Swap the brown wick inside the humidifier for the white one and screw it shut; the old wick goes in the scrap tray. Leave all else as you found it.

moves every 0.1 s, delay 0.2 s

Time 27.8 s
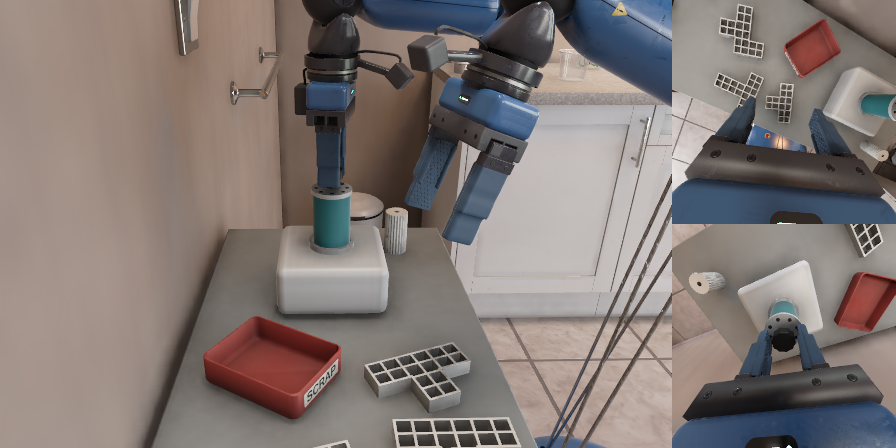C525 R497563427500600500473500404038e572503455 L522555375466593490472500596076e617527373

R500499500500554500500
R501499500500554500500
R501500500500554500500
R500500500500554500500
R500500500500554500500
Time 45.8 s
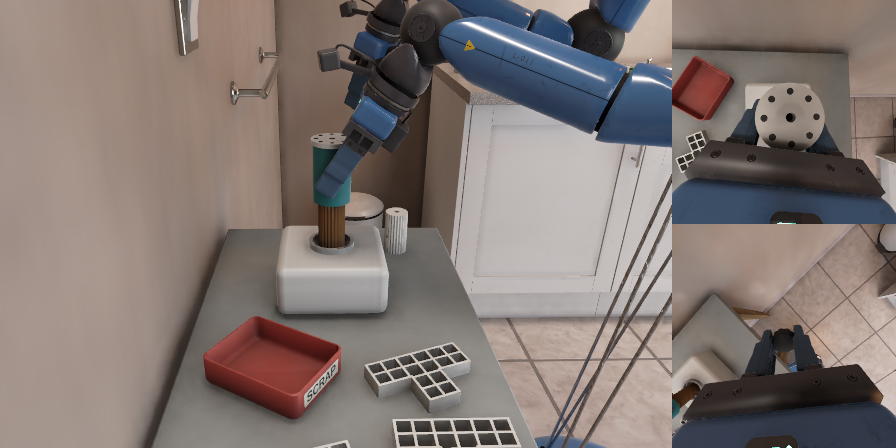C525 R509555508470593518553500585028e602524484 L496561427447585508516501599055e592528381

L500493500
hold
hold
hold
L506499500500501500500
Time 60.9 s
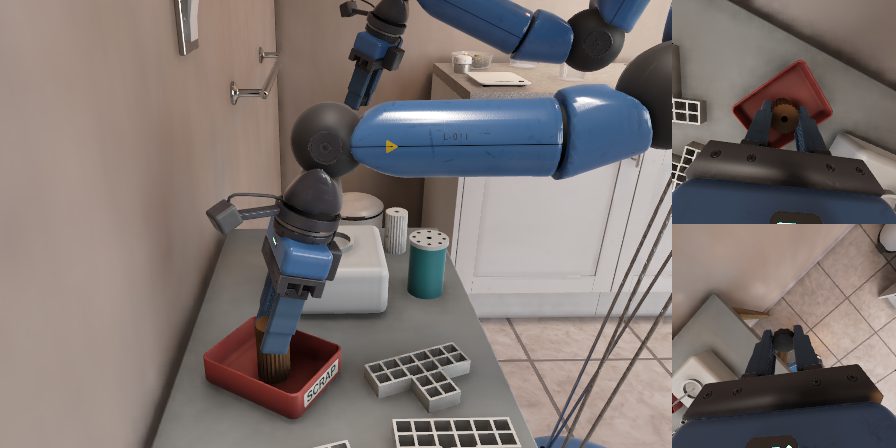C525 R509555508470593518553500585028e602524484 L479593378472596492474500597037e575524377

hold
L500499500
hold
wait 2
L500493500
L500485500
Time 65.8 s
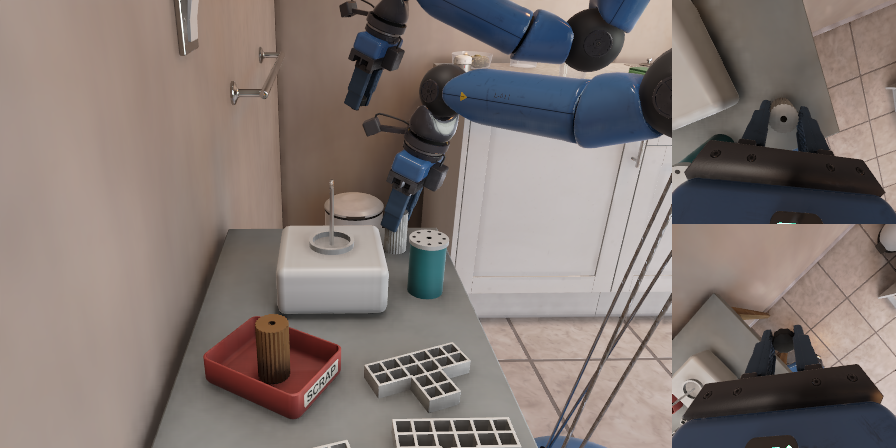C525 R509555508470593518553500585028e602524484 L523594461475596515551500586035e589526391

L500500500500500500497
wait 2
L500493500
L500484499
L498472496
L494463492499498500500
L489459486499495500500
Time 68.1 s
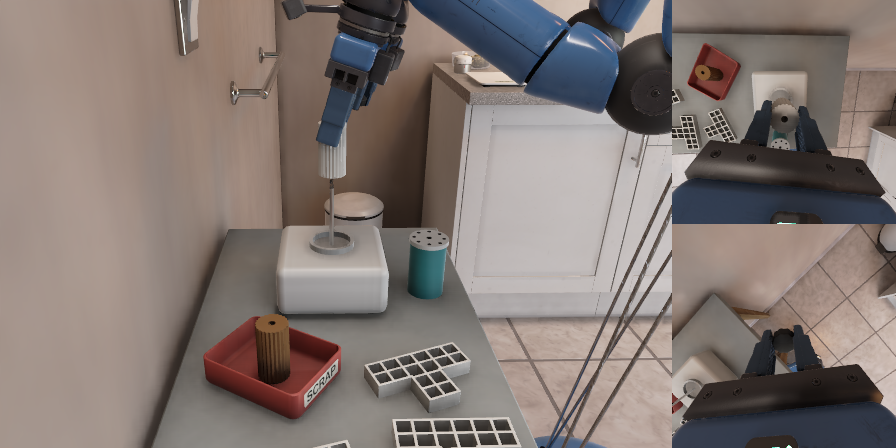C525 R509555508470593519553500585028e602524484 L496549427472596505517500599035e577524388

hold
hold
L500501500
L500502500
L501504500
L501506500
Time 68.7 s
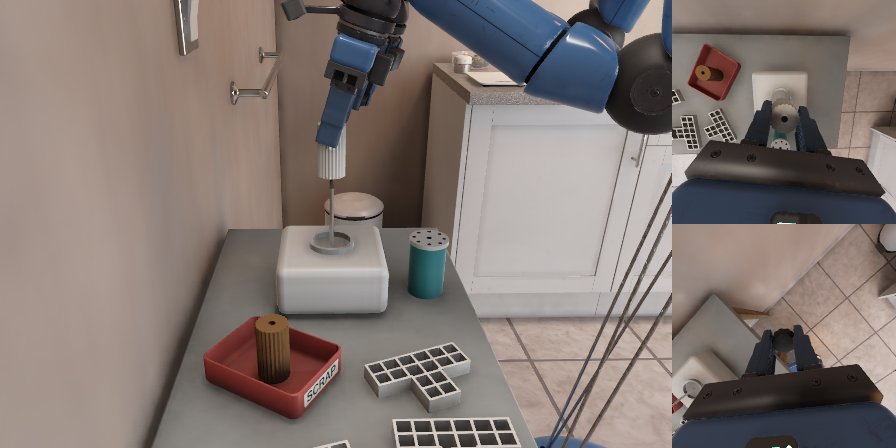C525 R509555508470593519553500585028e602524484 L496549427472596505517500599035e577524388

L500505500
L500504500501500501500
hold
hold
hold
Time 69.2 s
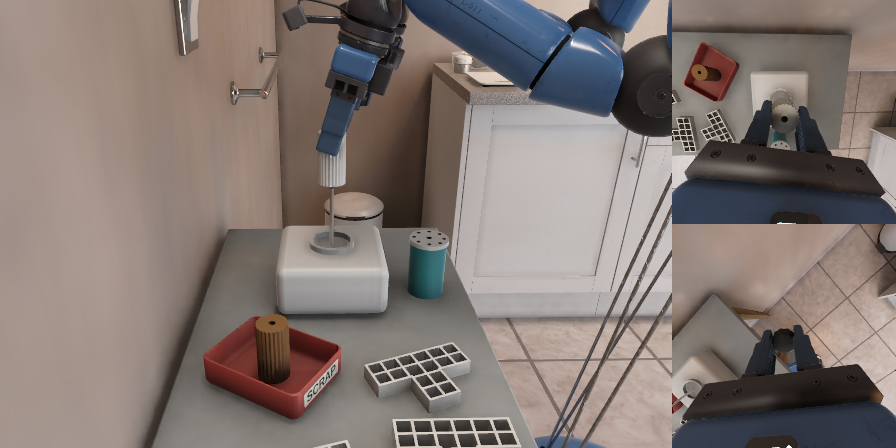C525 R509555508470593518553500585028e602524484 L496552427471596505517500599035e578525388

L500503500
L500509500
L500517500
L500524499
L500529499
L501531500
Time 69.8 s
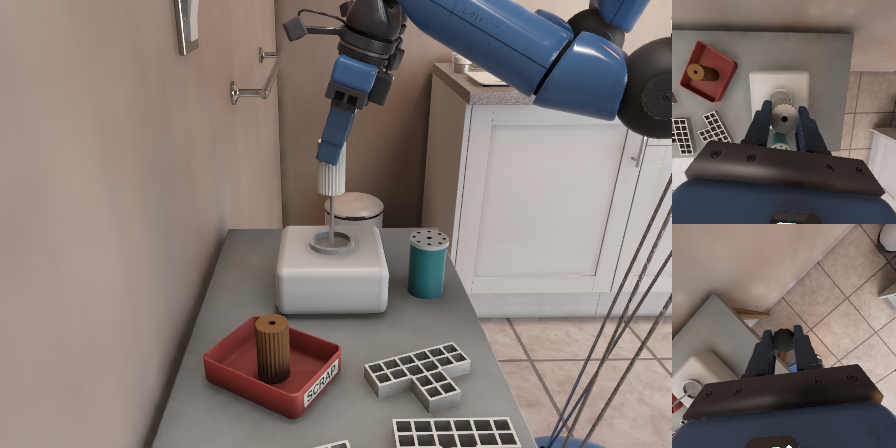C525 R509555508470593518553500585028e602524484 L496558427471596505517499599035e580525387

L501529500500500500500
L500526500
L500517500
L500509500
L500504500
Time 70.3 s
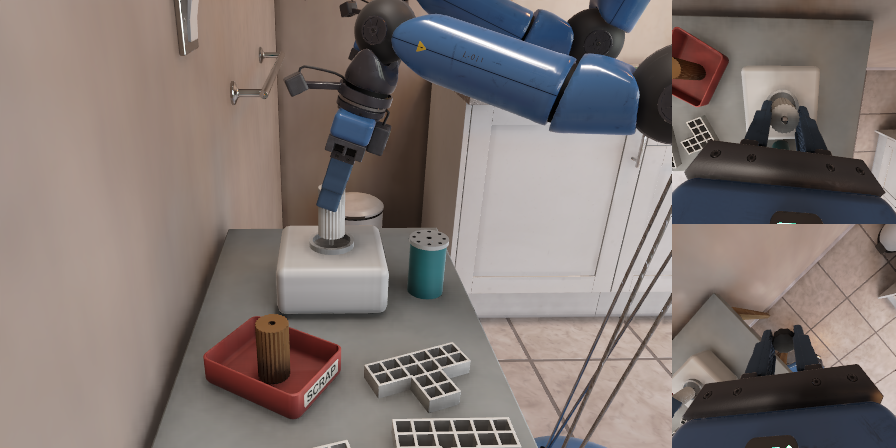C525 R509555508470593518553500585028e602524484 L496574427471596505517500599035e583526385

L501502500500500500521
hold
L500500500
hold
hold
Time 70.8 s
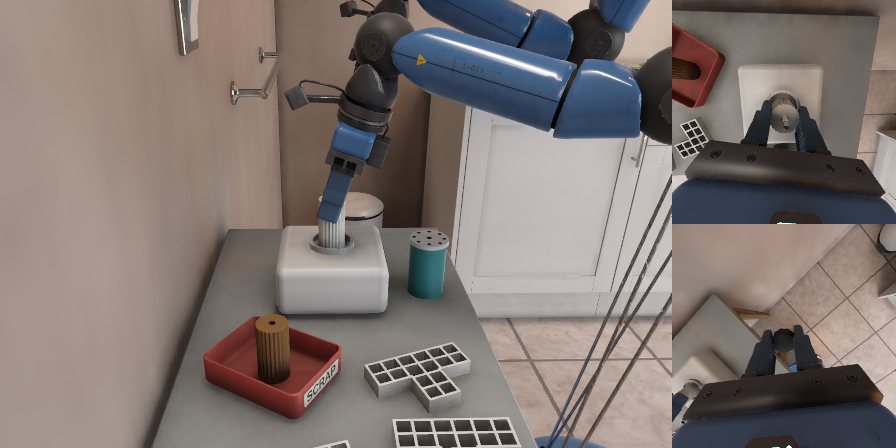C525 R509555508470593518553500585028e602524484 L496575427471596505517500599035e583526385

L500500500
hold
hold
L502496500
L505492500500500501520
L514492500500501503500
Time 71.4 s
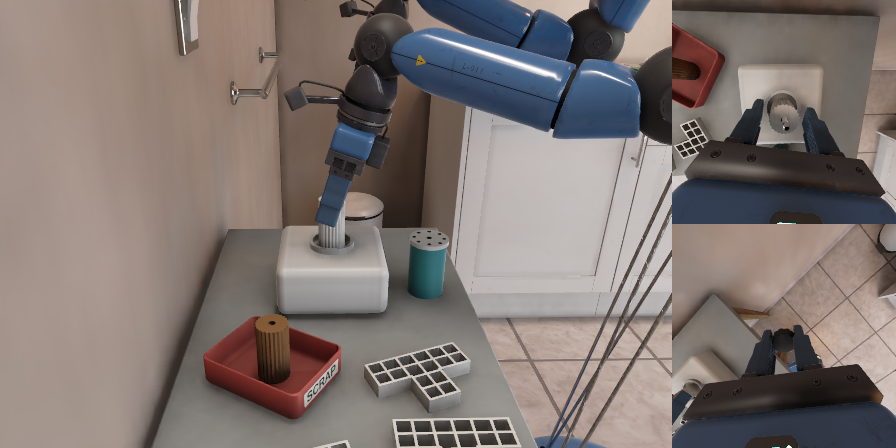C525 R509555508470593518553500585028e602524484 L496576427471596505517500599056e583526385

L525495500501503505500
L536502499501504507500
L543508499501504508500
L545511499502505508500
L544511499502506508500
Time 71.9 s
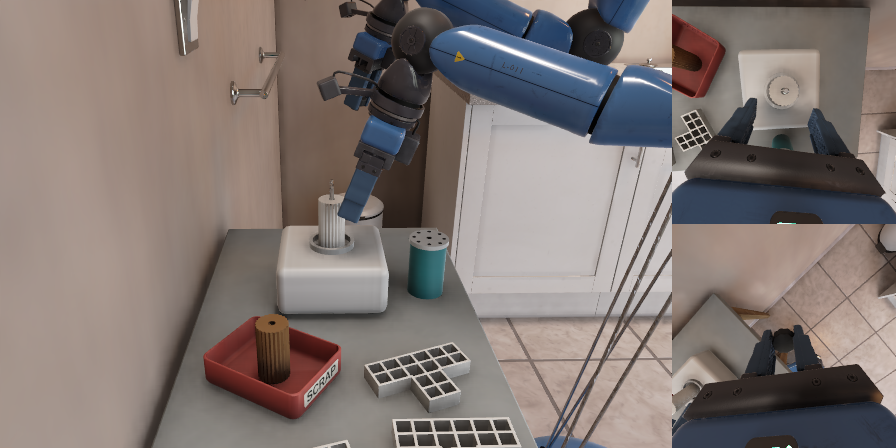C525 R509555508470593518553500585028e602524484 L509574427463593508521500598076e600529376

L542511499502506508500
L538510500502506507500
L526507500502505505500
L515504500
L507502501500501501500
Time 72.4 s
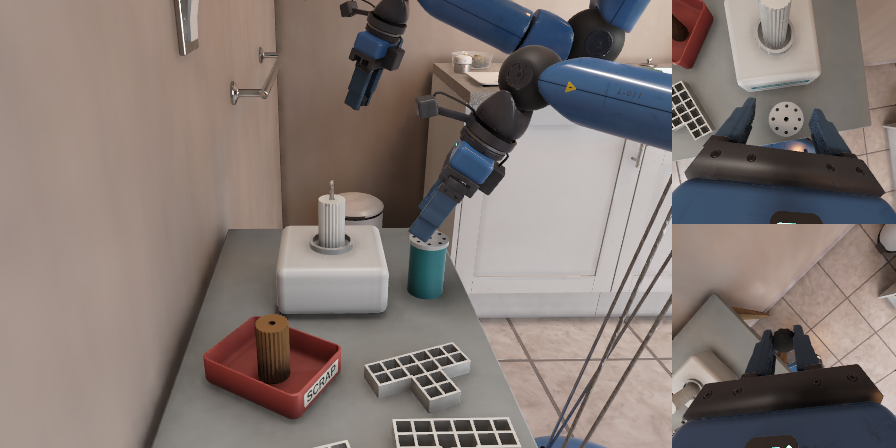C525 R509555508470593518553500585028e602524484 L532580426451586516531500595076e617526359

L503501501
hold
L501500500
hold
hold
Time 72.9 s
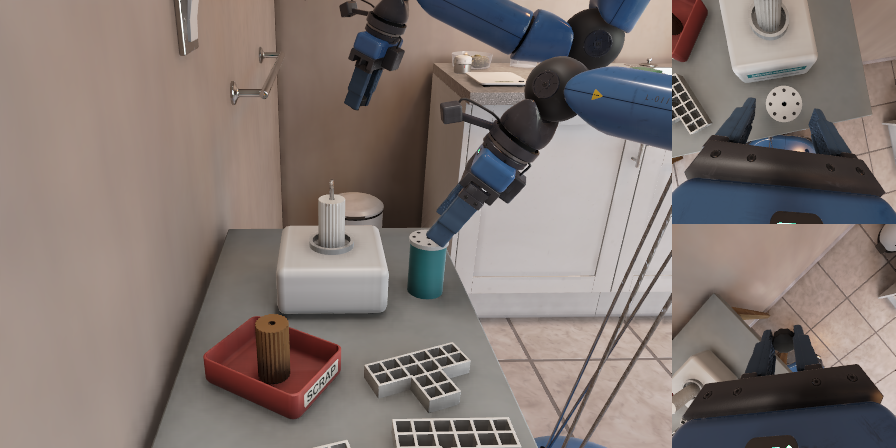C525 R509555508470593518553500585028e602524484 L535581426450585517533500594076e618526357

hold
L499505501
L497512501
L495521501
L493529502
L493533502
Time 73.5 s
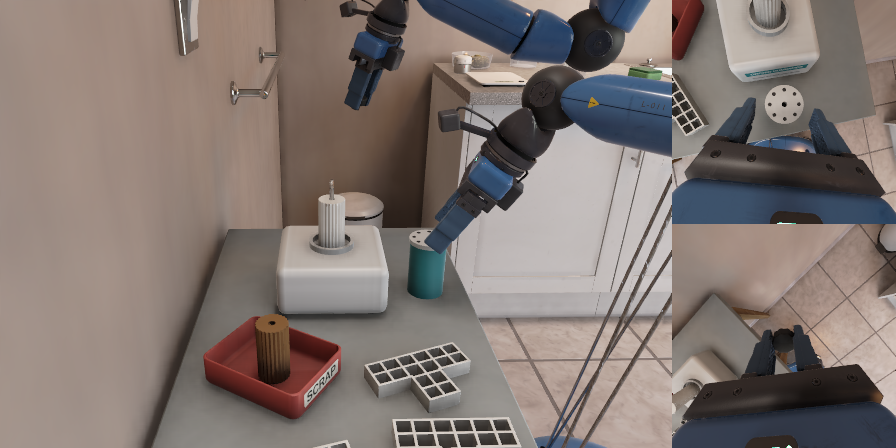C525 R509555508470593518553500585028e602524484 L534584426450585517533500594076e618526358

L493532502
L495522502501501501500
L498512501
L500505500500500500500
L500503500
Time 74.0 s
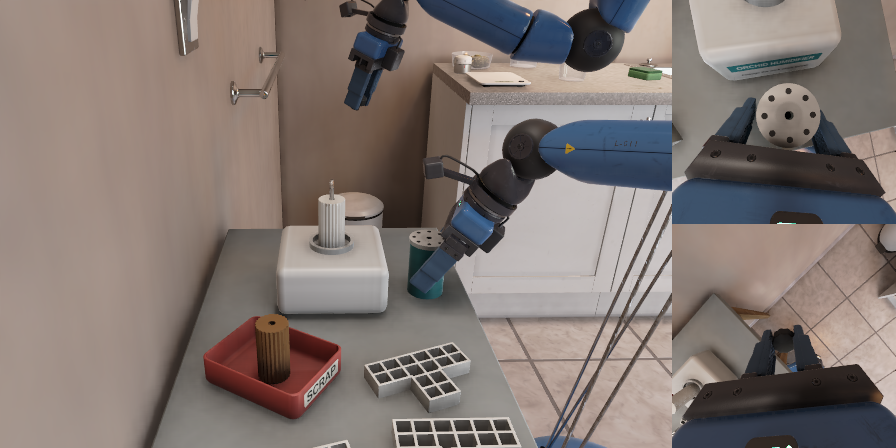C525 R509555508470593518553500585028e602524484 L531600427450585518534500594076e614527362

hold
hold
L500500500500500500477
hold
hold
hold
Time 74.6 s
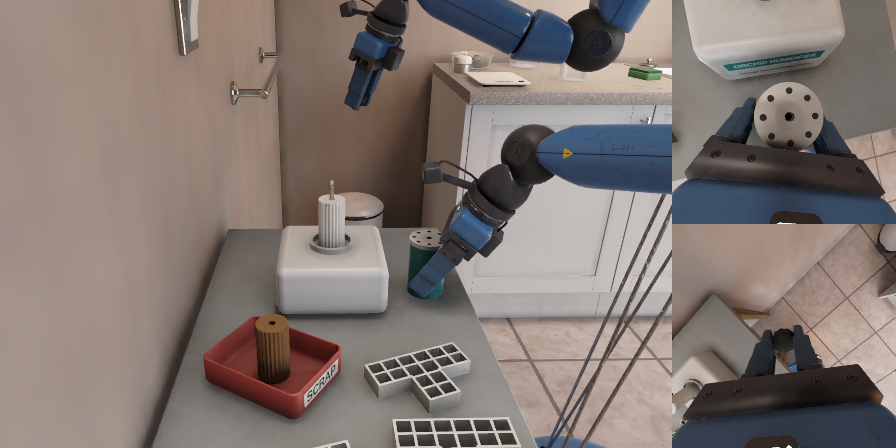C525 R509555508470593518553500585028e602524484 L530601427450585518533500594075e614527363

hold
hold
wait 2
L500493500
L500485500
L497472500
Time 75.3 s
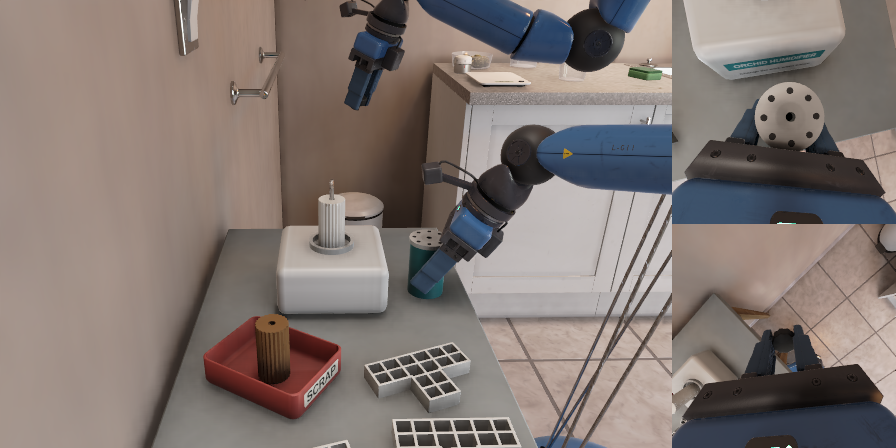C525 R509555508470593518553500585028e602524484 L530601427450585518533500594055e614527363

L494461499500499500500
L489455499500498500500
L483454500500497500500
L480454500500496500500
L479455500500496500500
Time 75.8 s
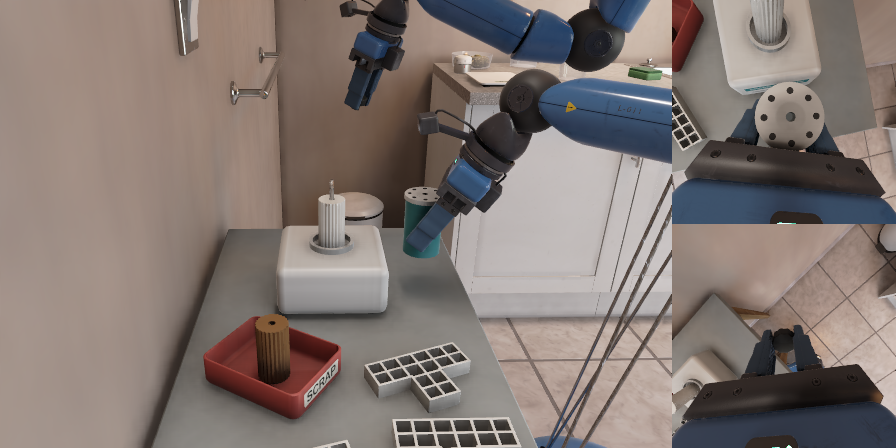C525 R509555508470593519553500585028e602524484 L527582427450585517532500595055e615527362

L478455500500497500500
L477456499500497500500
L473464499499496500500
L468475499499495500500
L463490499500494500500
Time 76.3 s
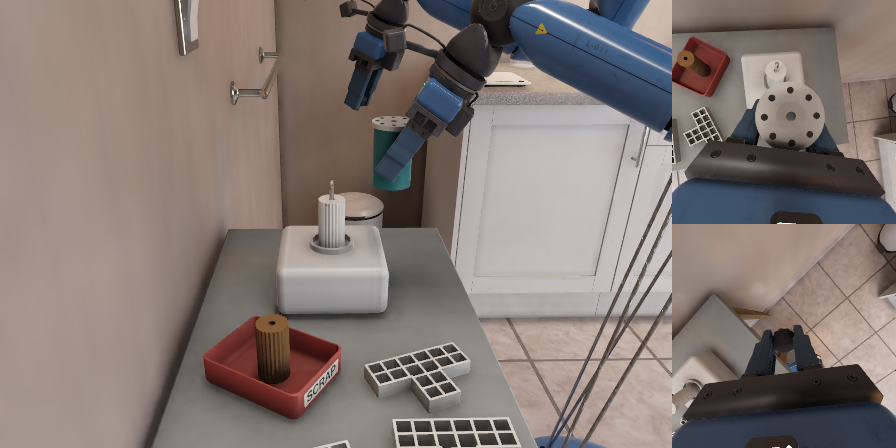C525 R509555508470593519553500585028e602524484 L513556427449585513524500597055e604529373

L463502499500495500500
L472506499500497501500
L484505499500498501500
L494503499
L499501500
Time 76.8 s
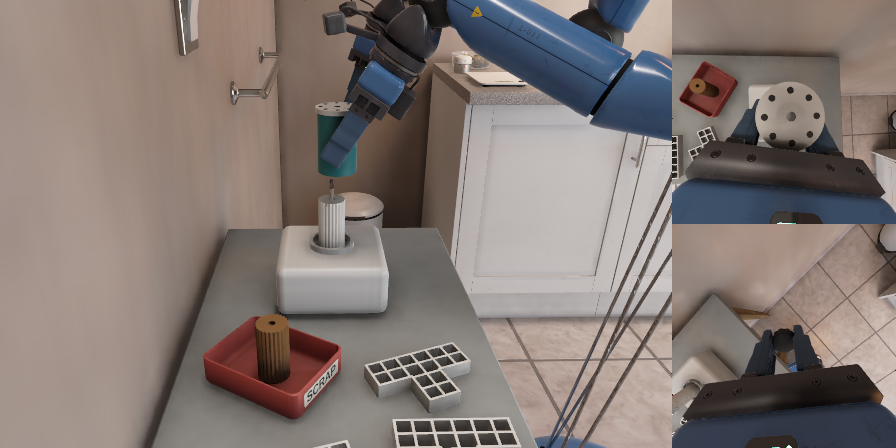C525 R508555508470593518553500585028e602524484 L497555427448585509517500599055e593528380

hold
hold
hold
L500506500
L500514500
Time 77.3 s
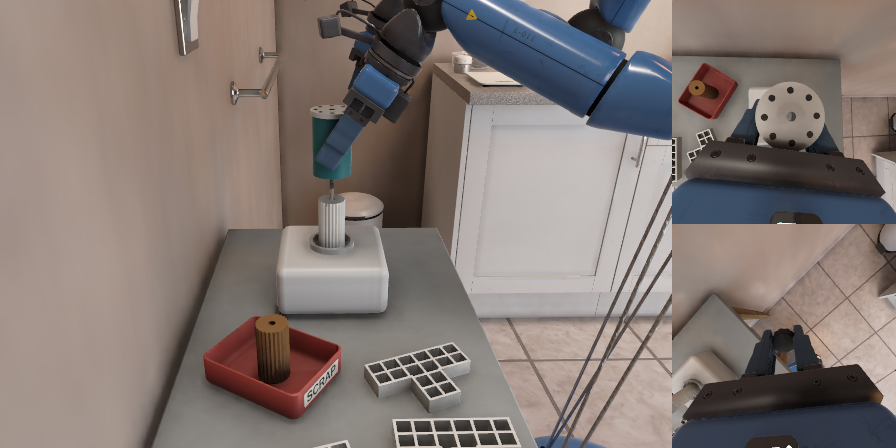C525 R509555508470593518553500585028e602524484 L496555427448585509517500599055e591528381

L501523499
L501530499
L501532500
L500531500
L500524500
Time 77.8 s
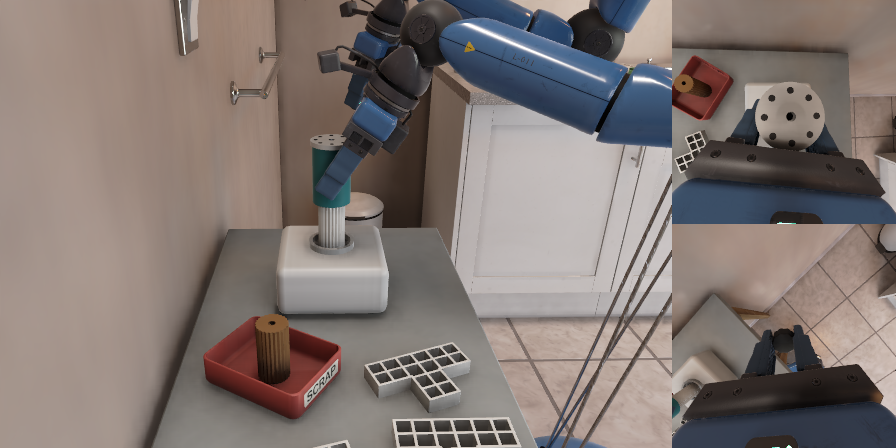C525 R509555508470593519553500585028e602524484 L496569427448585509517500599055e594528380

L501515500
L501508500
L501503500
hold
hold
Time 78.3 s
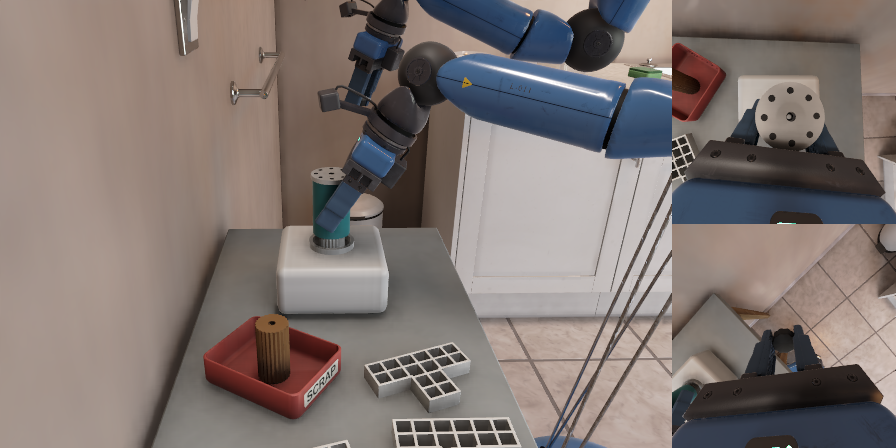C525 R509555508470593518553500585028e602524484 L496577427448585509517500599055e594528379

L500501500
L500504500
L500507500
L500510500
L500508500
L501506499500500500521
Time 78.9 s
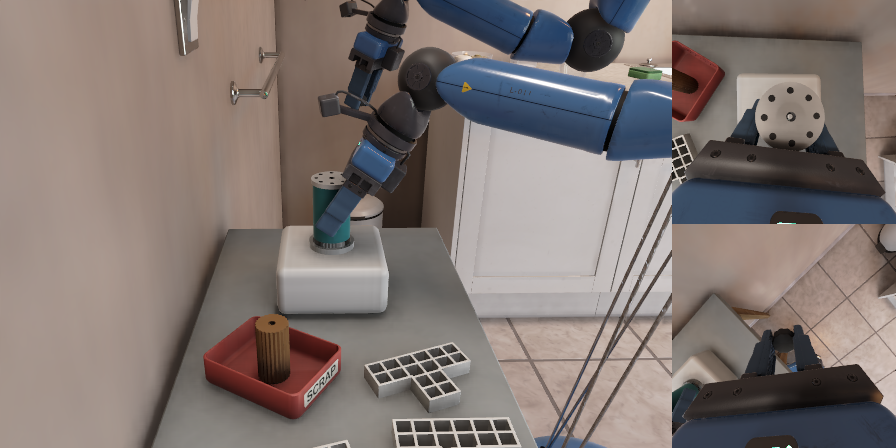C525 R509555508470593518553500585028e602524484 L496579427448585509517500599055e594528379

L500503500
L500501500
hold
hold
hold
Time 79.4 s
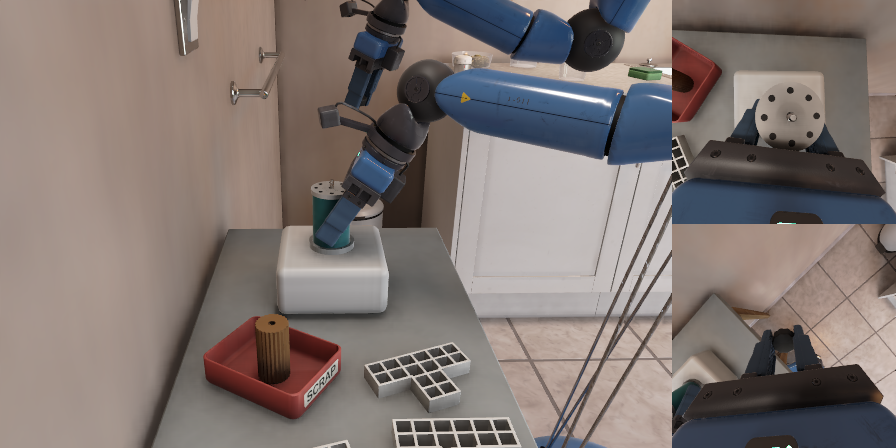C525 R509555508470593518553500585028e602524484 L496582427448585509517500599055e594528379

hold
hold
hold
hold
R499500493500498499500 L500493500
R498500485500496498500 L500484500
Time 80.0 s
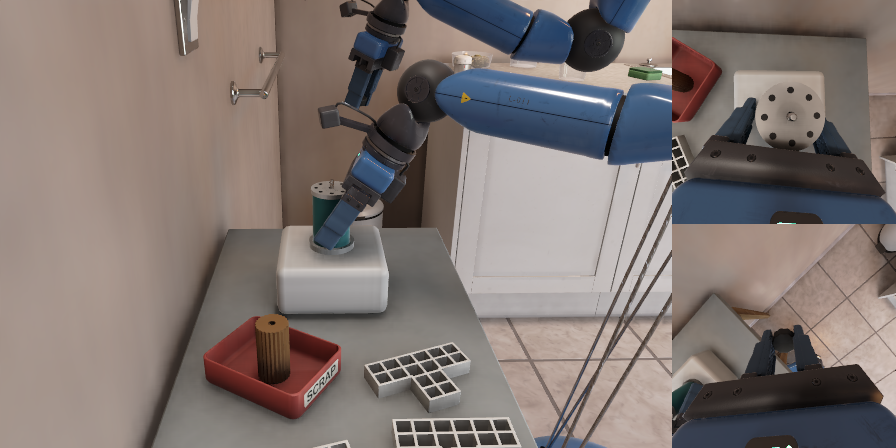C525 R509555508470593518553500585028e602524484 L496582427448585509517500599076e594528379

R497500472499493496500 L500471500
R496500460498490495500 L501460499
R495499453498488494500 L501455497500499500500
R494500450498487494500 L503457494500498499500
R494500449498486494500 L509468484500497498500
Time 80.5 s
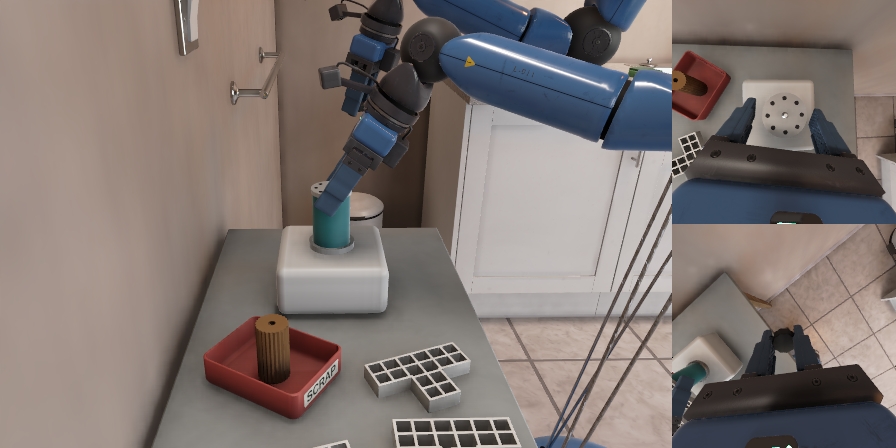C525 R507556494474596513541499591028e599523481 L496568427447585509516500599076e594528379

R494500450498486494500 L515481472500495497500
R494499450498487494500 L520492462500492496500
R494499450499488494500 L523498456500491495500
R495499450499488494500 L525501453500490495500
R495500450499488493500 L525501453500489495500
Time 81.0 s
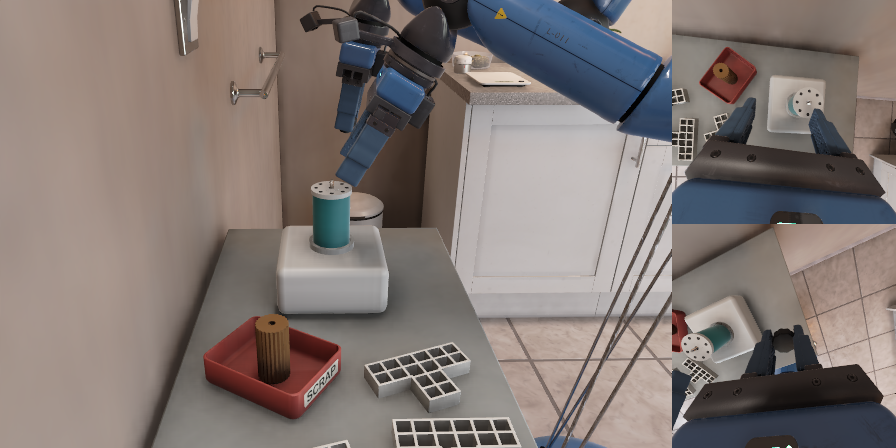C525 R502556463484599504514498599028e588517472 L504555410452588503505499600076e601529375

R495501451499488493500 L525501454500488495500
R494502452499488494500 L524501454500487495500
R494505454499489495500 L523501456500486495500
R496507459499490495500 L522501460500487495500
R497506472499493497500 L516500470500491497500
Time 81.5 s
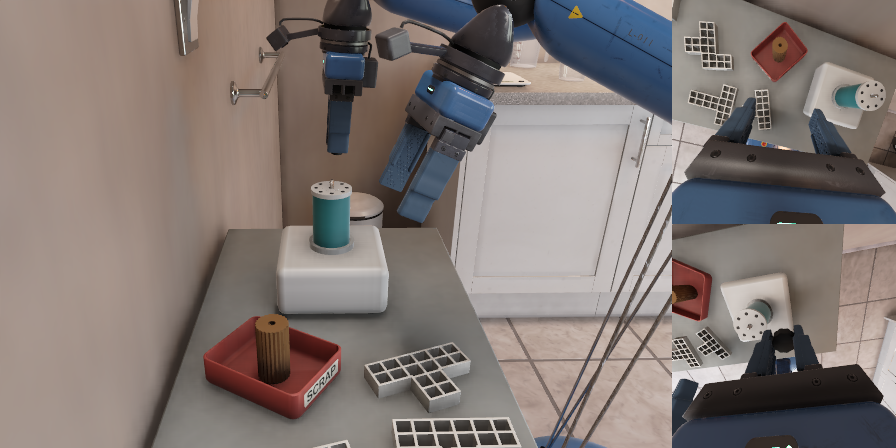C525 R498557438495600501493499600028e578510463 L516556386460592495484499599076e612528372

R498503484499497498500 L510500482499494498500
R499501493 L504500492
R500501497500499500500
L500500500500500500500
hold
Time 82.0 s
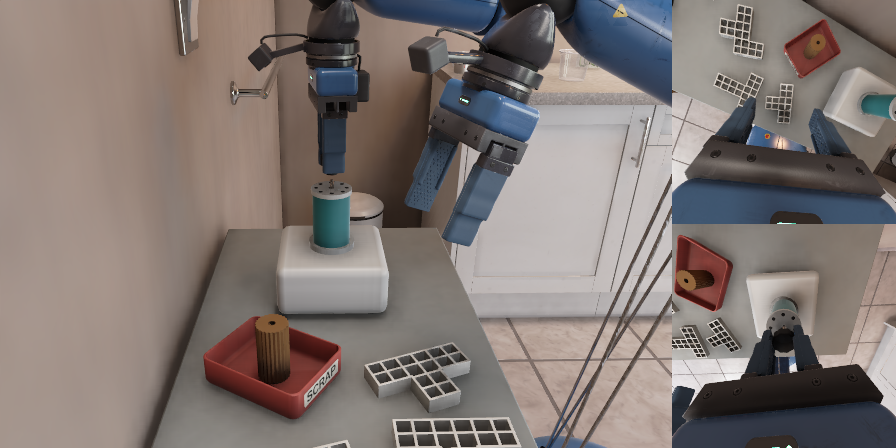C525 R497559427500600500484500599028e572503456 L522556375465593490472500596076e618527373

hold
hold
hold
hold
R500500501
hold
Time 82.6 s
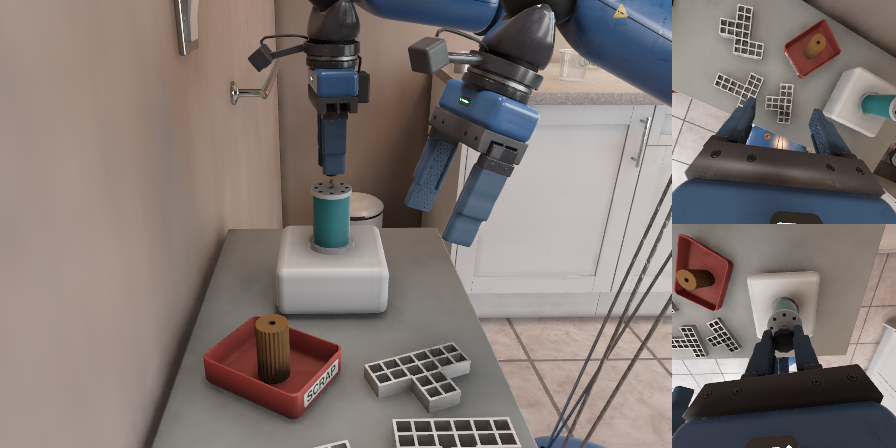C525 R497559427500600500484500599028e572503455 L522556375465593490472500596076e618527373

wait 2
R501500500
R501501500
R500504500
R500506500
R500505500
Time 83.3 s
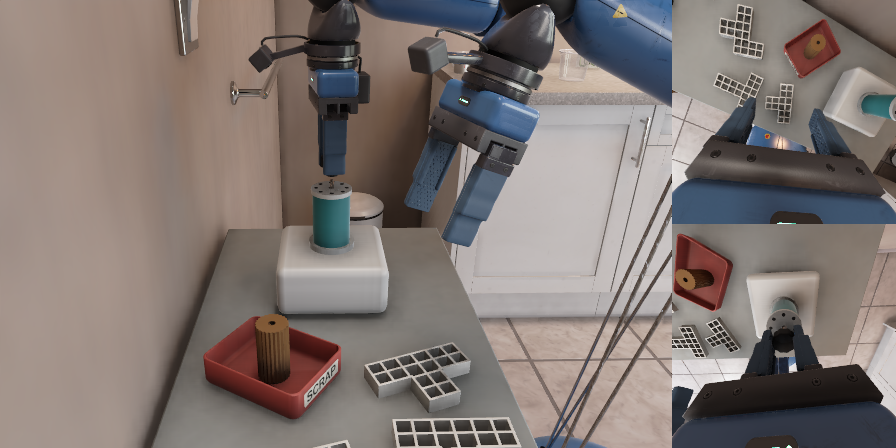C525 R497560427500600500484500599028e572503456 L522556375465593490472500596076e618527373

R501504500
hold
R500500500
hold
hold
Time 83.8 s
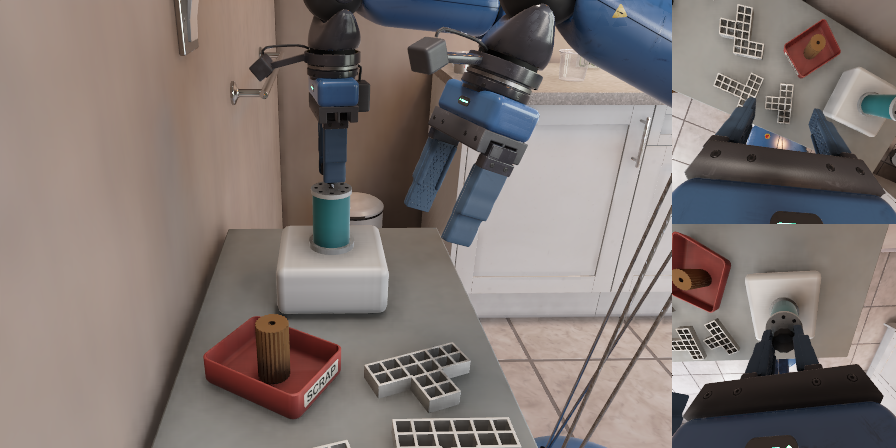C525 R497562427500600500484500599028e572503456 L522556375465593490472500596076e618527373

R500501500
R500503500
hold
R500501500500504500500
R500500500500523500500
R500500500500543500500
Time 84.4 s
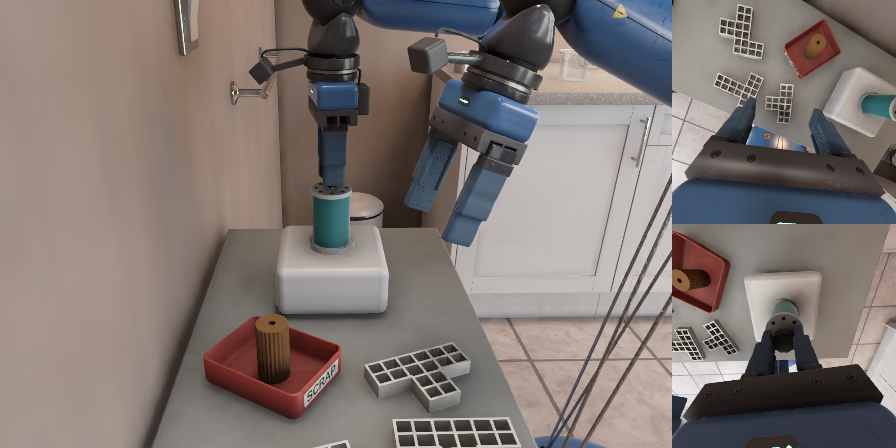C525 R497563427500600500485500599028e572503455 L522556375465593490472500596076e618527373

R500500500500552500500
R500500500500554500500
R500500500500555500500
R500500500500555500500
R500500500500554500500
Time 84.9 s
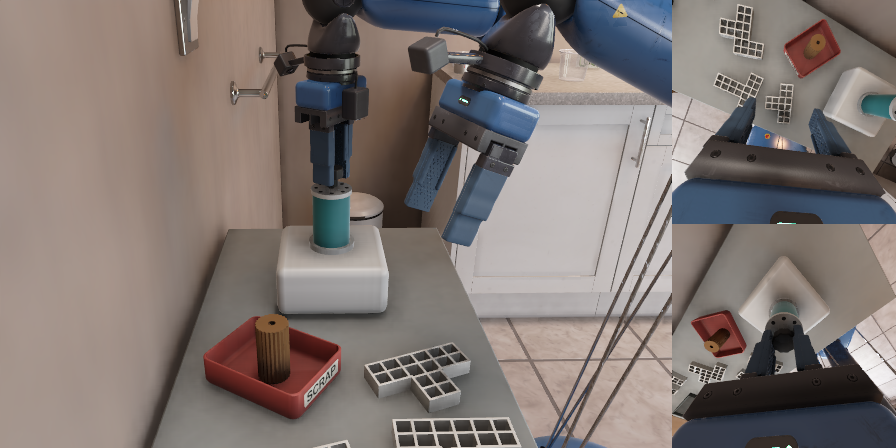C525 R497563427500600500572500569028e572503455 L522556375465593490472500596076e618527373

R500500500500554500500
R500500500500554500500
R500500500500554500500
R500500500499555500500
R500500500499555500500
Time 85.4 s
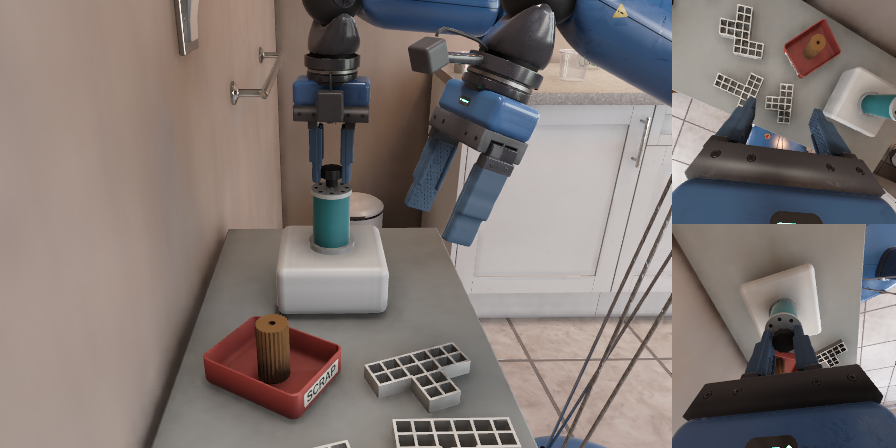C525 R497563427500600500596500473028e572503455 L522556375465593490472500596076e618527373

R500500500500554500500
R500500500500554500500
R500500500500555500500
R500500500500554500500
R500500500500554500500
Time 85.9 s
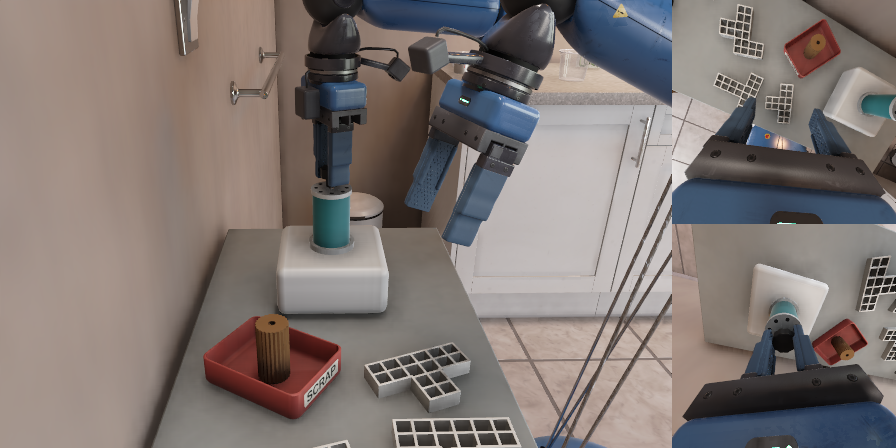C525 R497563427500600500535500406028e572503455 L522556375465593490472500596076e618527373

R500500500500555500500
R500500500500554500500
R500500500500554500500
R500499500500555500500
R500499501500555500500
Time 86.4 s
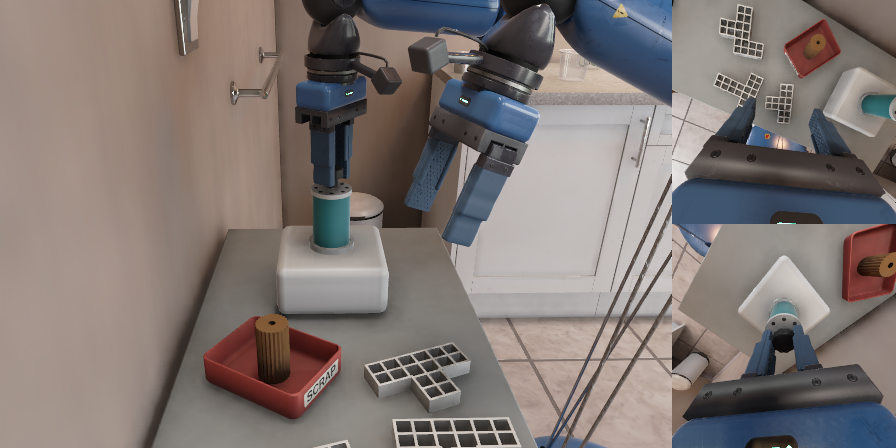C525 R497563427500600500437500423028e572503455 L522556375465593490472500596076e618527373

R500499501500554500500
R500499501500554500500
R500499501500554500500
R500499501500555500500
R500499501500555500500
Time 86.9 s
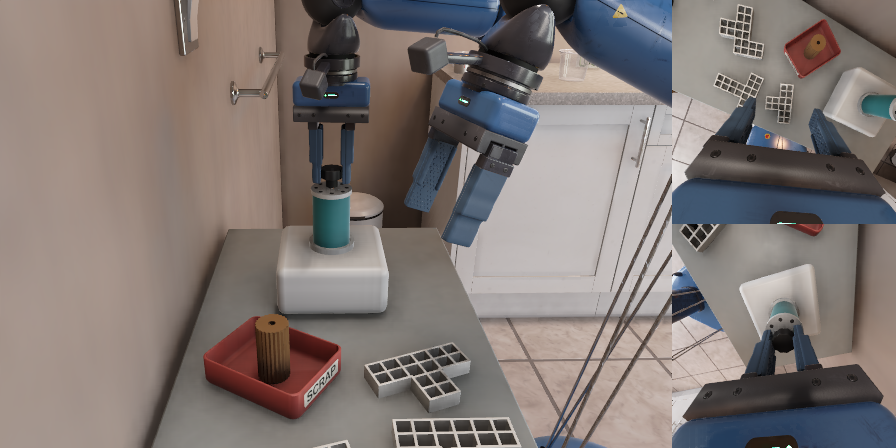C525 R497563427500600500401500516028e572503455 L522556374465593490472500596076e618527373

R500499500500551500510
R500499500500533500500
R500499500500514500500
R500499501500504500500
R501500500500501500500
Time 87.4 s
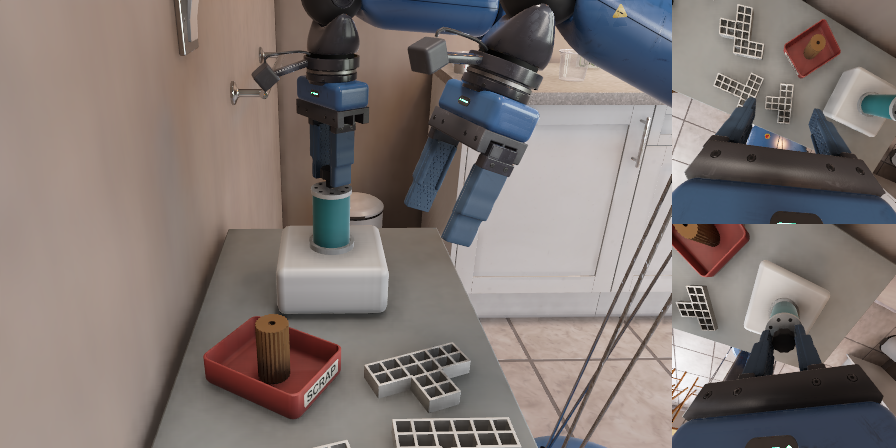C525 R497563427500600500445500583038e572503455 L522556375465593490472500596076e618527373

hold
hold
hold
hold
R500500501500477500500
R500500500500454500500
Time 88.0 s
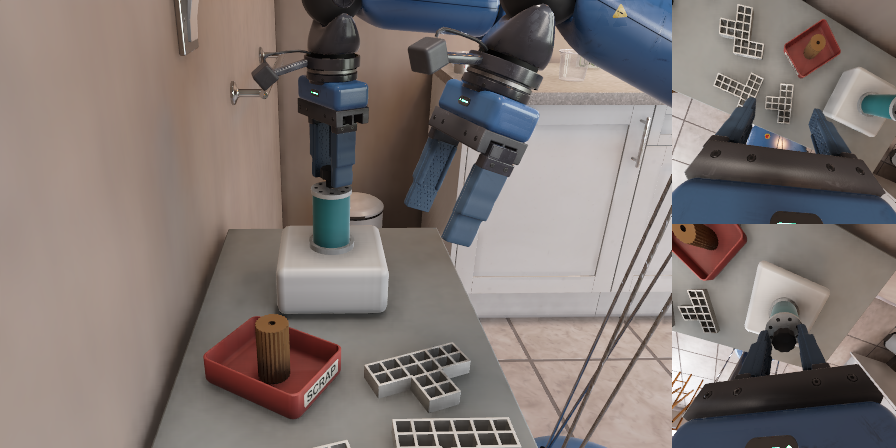C525 R497563427500600500446500584038e572503455 L522556375465593490472500596076e618527373

R500500500500446500500
R500499500500446500500
R500499500500446500500
R500500500500446500500
R500500500500445500500
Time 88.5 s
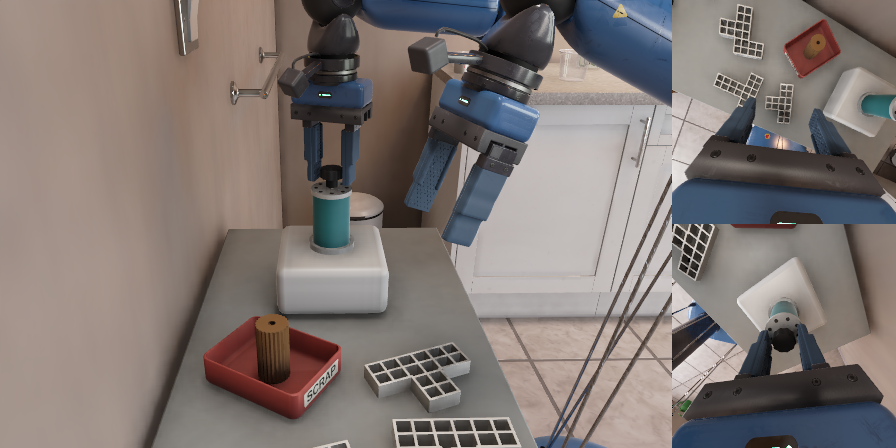C525 R497563427500600500403500524038e572503455 L522556375465593490472500596076e618527373

R500499500500445500500
R500499500500446500500
R501500500500446500500
R501500500500445500500
R500500500500446500500
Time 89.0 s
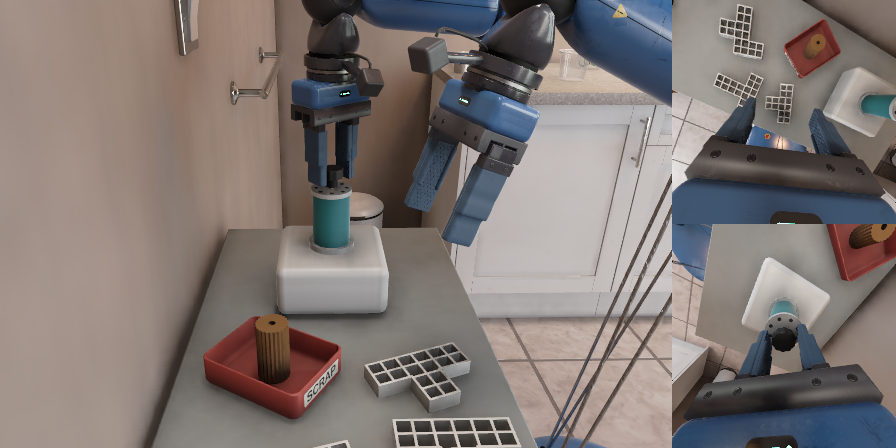C525 R497563427500600500430500428038e572503455 L522556375465593490472500596076e618527373

R500500500500446500500
R500500500500445500500
R500500500500446500500
R500499500500446500500
R500499500500446500500
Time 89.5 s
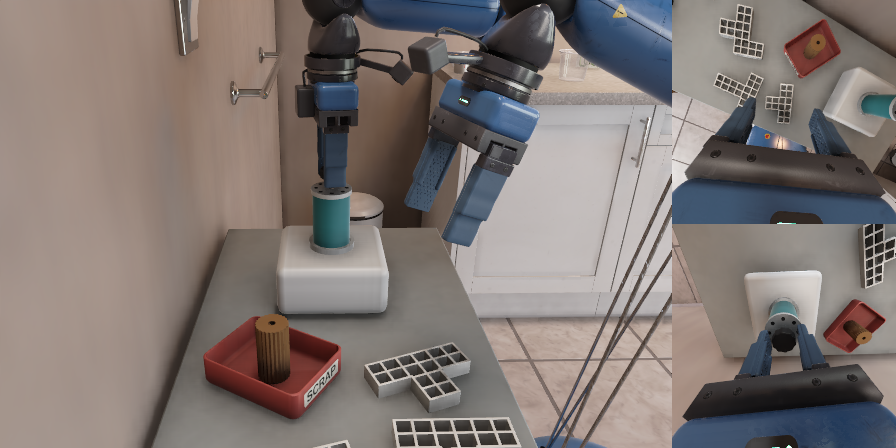C525 R497563427500600500527500404038e572503456 L522556375465593490472500596076e618527373

R500500500500446500500
R500500500500445500500
R500499500500445501500
R500499500500446501500
R501500500501446500500
